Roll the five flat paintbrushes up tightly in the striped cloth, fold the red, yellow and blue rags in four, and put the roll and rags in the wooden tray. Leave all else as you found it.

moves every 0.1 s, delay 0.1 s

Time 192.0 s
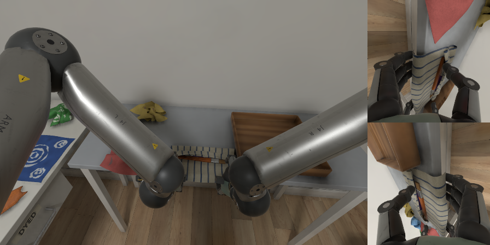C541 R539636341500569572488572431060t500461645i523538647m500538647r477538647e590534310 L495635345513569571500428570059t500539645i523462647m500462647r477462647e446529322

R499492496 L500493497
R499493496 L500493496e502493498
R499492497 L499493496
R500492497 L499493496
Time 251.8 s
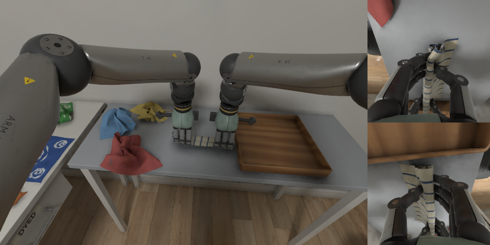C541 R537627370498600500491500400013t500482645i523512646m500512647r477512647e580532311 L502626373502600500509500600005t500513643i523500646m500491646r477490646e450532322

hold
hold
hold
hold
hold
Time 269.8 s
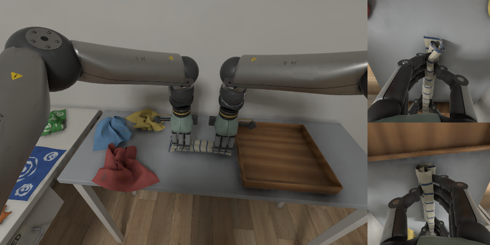C541 R536627365498600500492500400009t500484644i523511646m500511646r477511646e583529310 L501627368502600500508500600005t500513643i523501646m500491646r477489646e446529321

B509500500
B509500500
B510500500
B510500500
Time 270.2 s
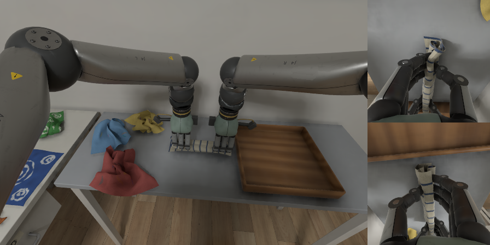C541 R536627365498600500492500400009t500484644i523511646m500511646r477511646e583529310 L501627368502600500508500600005t500513643i523501646m500491646r477489646e446529321

B510500500
B510500500
B510500500
B508500500
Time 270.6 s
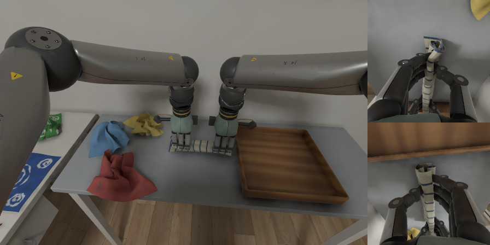C541 R536627365498600500492500400009t500484644i523511646m500511646r477511646e583529309 L501627368502600500508500600005t500513643i523501646m500491646r477489646e446529321

B507500500
B506500500
B504500500
B502500500
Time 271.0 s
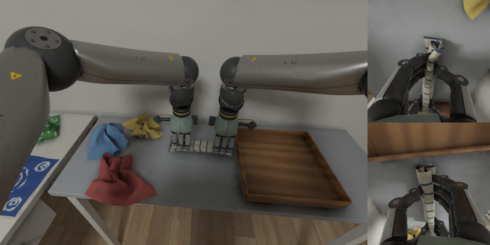C541 R536627365498600500492500400009t500484644i523511646m500511646r477511646e583529310 L501627368502600500508500600005t500513643i523501646m500491646r477489646e446529321

hold
B501500500
B503500500
B504500500
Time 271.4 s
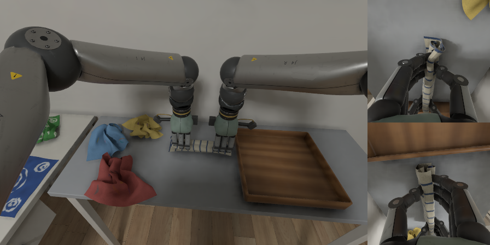C541 R536627365498600500492500400009t500484644i523511646m500511646r477511646e583529310 L501627368502600500508500600005t500513643i523501646m500491646r477489646e446529322

B506500500
B507500500
B508500500
B509500500
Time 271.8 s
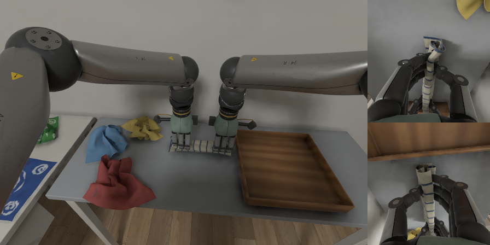C541 R536627365498600500492500400009t500484644i523511646m500511646r477511646e583529310 L501627368502600500508500600005t500513643i523501646m500491646r477489646e446529321

B510500500
B510500500
B510500500
B510500500
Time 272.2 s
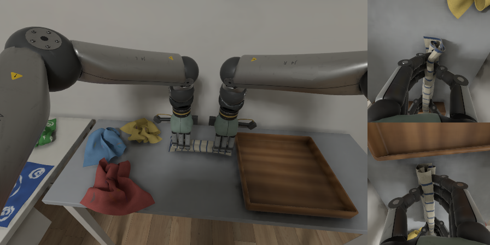C541 R536627365498600500492500400009t500484644i523511646m500511646r477511646e583529309 L501627368502600500508500600005t500513643i523501646m500491646r477489646e446529321

B510500500
B509500500
B507500500
B506500500
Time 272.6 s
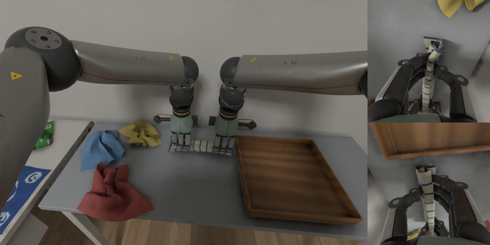C541 R536627365498600500492500400009t500484644i523511646m500511646r477511646e583529309 L501627368502600500508500600005t500513643i523501646m500491646r477489646e446529321

B504500500
B503500500
hold
hold
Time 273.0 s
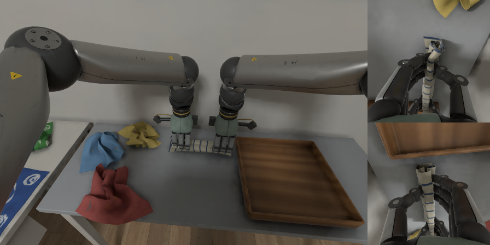C541 R536627365498600500492500400009t500484644i523511646m500511646r477511646e583529310 L501627368502600500508500600005t500513643i523501646m500491646r477489646e446529321

hold
hold
hold
hold
hold
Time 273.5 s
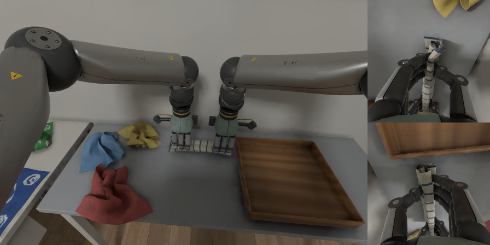C541 R536627365498600500492500400009t500484644i523511646m500511646r477511646e583529310 L501627368502600500508500600005t500513643i523501646m500491646r477489646e446529321

hold
hold
hold
hold
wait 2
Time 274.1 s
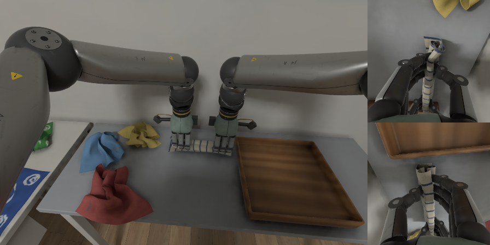C541 R536627365498600500492500400009t500484644i523511646m500511646r477511646e583529310 L501627368502600500508500600005t500513643i523501646m500491646r477489646e446529321

hold
hold
hold
hold
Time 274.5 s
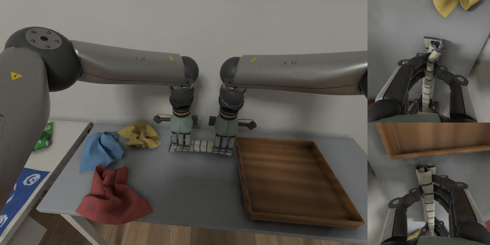C541 R536627365498600500492500400009t500484644i523511646m500511646r477511646e583529310 L501627368502600500508500600005t500513643i523501646m500491646r477489646e446529321

hold
hold
hold
hold
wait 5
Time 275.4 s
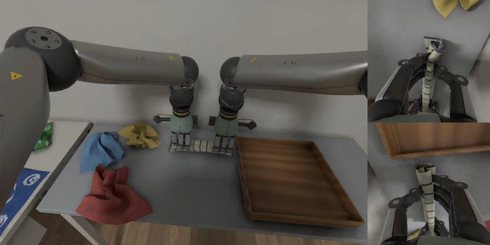C541 R536627365498600500492500400009t500484644i523511646m500511646r477511646e583529310 L501627368502600500508500600005t500513643i523501646m500491646r477489646e446529321

hold
hold
hold
hold
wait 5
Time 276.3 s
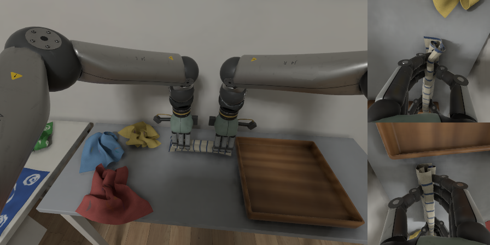C541 R536627365498600500492500400009t500484644i523511646m500511646r477511646e583529310 L501627368502600500508500600005t500513643i523501646m500491646r477489646e446529321

hold
hold
hold
hold
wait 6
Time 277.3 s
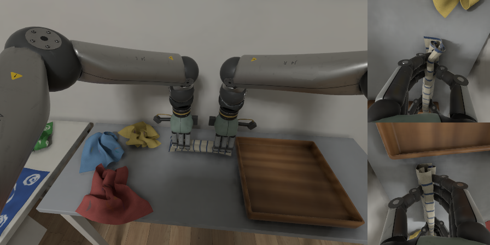C541 R536627365498600500492500400009t500484644i523511646m500511646r477511646e583529310 L501627368502600500508500600005t500513643i523501646m500491646r477489646e446529321

hold
hold
hold
hold
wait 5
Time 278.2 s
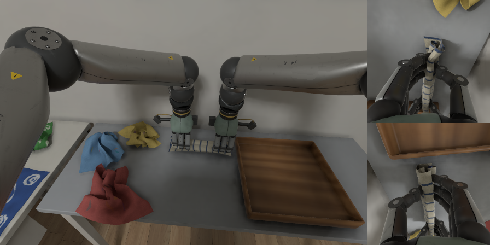C541 R536627365498600500492500400009t500484644i523511646m500511646r477511646e583529310 L501627368502600500508500600005t500513643i523501646m500491646r477489646e446529321

hold
hold
hold
hold
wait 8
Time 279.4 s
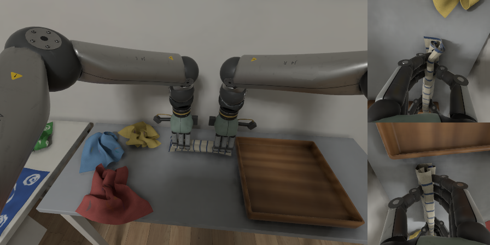C541 R536627365498600500492500400009t500484644i523511646m500511646r477511646e583529310 L501627368502600500508500600005t500513643i523501646m500491646r477489646e446529321

hold
hold
R500499501 L500499501
R500499504 L500499504501500500500
R501499508501500500500 L500500508
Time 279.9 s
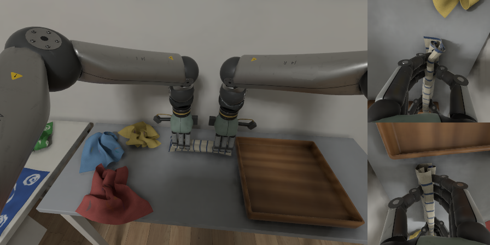C541 R536627366498600500492500400009t500484644i523511646m500511646r477511646e583529310 L501627369502600500508500600005t500513643i523501646m500491646r477489646e447529321

R501500512 L501500512501500500500
R501500516502500500500 L501499516502500500500
R501500518502500500500 L501499519
R501499519502500500500 L501499519502500500500
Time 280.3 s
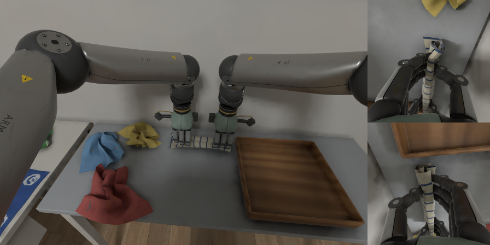C541 R536628371498600501492501400009t500484644i523511646m500511646r477511646e580531311 L501627374502600502508498600005t500513643i523501646m500491646r477489646e450530322

R501499519503500499500 L501500519503500500500
R501500517504500499500 L501501517503500499500
R501502515504500500500 L501502514504500499500
R501503508506500500500 L500503507507500500500
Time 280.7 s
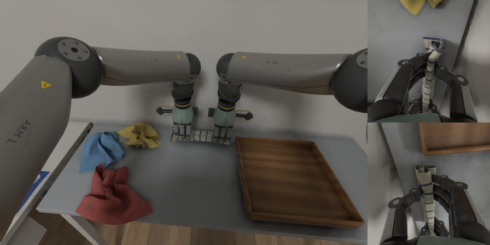C541 R537628380499600505492505400009t500485644i523510646m500511646r477511646e574533313 L502628383502600505508495600005t500513643i523501646m500491646r477489646e455533322

R500503501509500499500 L500504500509499499500
R500501497510500499500 L500502496509499499500
R499500496510500500500 L499500495509500499500
R500501495509501500500 L499500495510500498500
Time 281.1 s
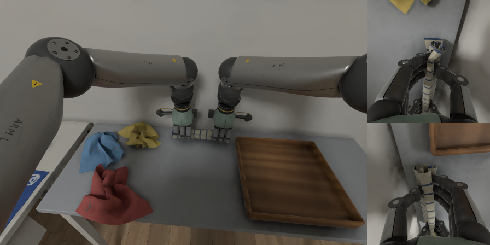C541 R537629382499599516492516402009t500485644i523510646m500511646r477511646e579533312 L502629385503599516507484598005t500513643i523501646m500491646r477489646e450533322

R499501495509501500500 L499501495509500498500
R499500495509500499500 L499501495509500498500
R499500495509500500500 L500501495509500499500
R500500495508500500500 L500500495508500499500
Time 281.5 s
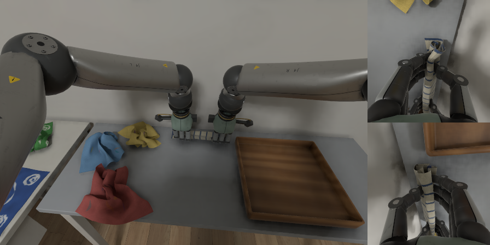C541 R537630381500595530492530405009t500485644i523510646m500511646r477512646e586532310 L502630384505595530507470595005t500513643i523501646m500491646r477489646e442531322

R500500496507500500500 L500500496507500499500
R499500497505500500500 L500499497505499499500
R499500498503500500500 L500499497503500499500
R499499498502500500500
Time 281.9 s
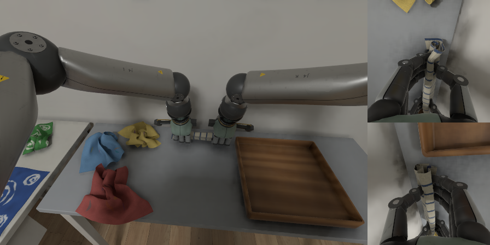C541 R537630380500592539492539408009t500484644i523510646m500511646r477512646e590532309 L502630383506592539506460592005t500513643i523501645m500491646r477489646e439531322

hold
hold
hold
hold
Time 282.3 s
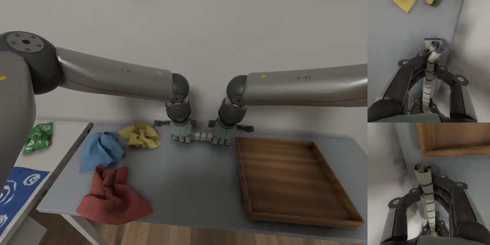C541 R537630380500591541492541409009t500485644i523510646m500511646r477512646e591531308 L502630382507591541506459591005t500513643i523502645m500491646r477489646e438530322

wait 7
R500499499
hold
hold
L500500499t500498499i500501500m500502499r500502500
Lt500499500i500499500r500501500
Lm500501500
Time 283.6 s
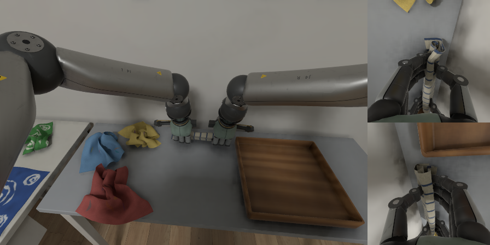C541 R537630380500591541492541409009t500485644i523510646m500511646r477512646e591531308 L502630382507591540506459591005t500513643i523502645m500491646r477489646e438531322

Lt500499500
hold
hold
Rt500504498i500501500m500499499r500499499 Lt500501500i500496501m500499500r500498500
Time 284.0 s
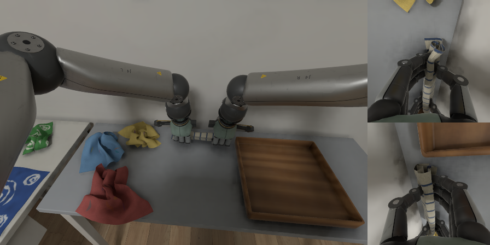C541 R537630380500591541492541409009t500484644i523510646m500511646r477512646e591531308 L502630382507591540506459591005t500514644i523501645m500491646r477489646e438531322

Rt500495500i500509501m500508500r500508500 Lt500509501i500486502m500490501r500490501
Rt500486501i500515501m500515500r500516500 Lt500517502i500475502m500481501r500483501
Rt500483502i500519501m500518501r500517501 Lt500517501i500473501m500481500r500483501
Rr500512500 Lr500488500
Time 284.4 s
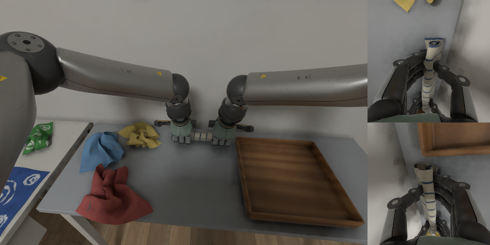C541 R537630380500591541492541409019t500481644i523517646m500517646r477518646e591531308 L502630382507591540506459591020t500520645i523489647m500482647r477481647e438531322

Rt500492500 Li500489499
Rm500503500r500503500
hold
L500498499
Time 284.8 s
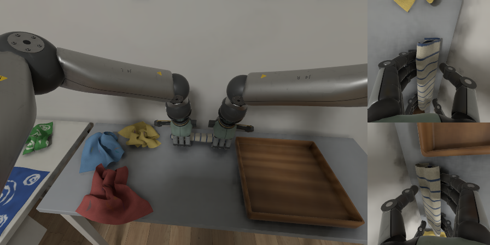C541 R537630380500591541492541409045t500468645i523531647m500530647r477530647e591531308 L502630382507591540506459591044t500532645i523470647m500470647r477469647e438531322

hold
L500498499
R500498499 L500498499500499500500
R500498499500501500500
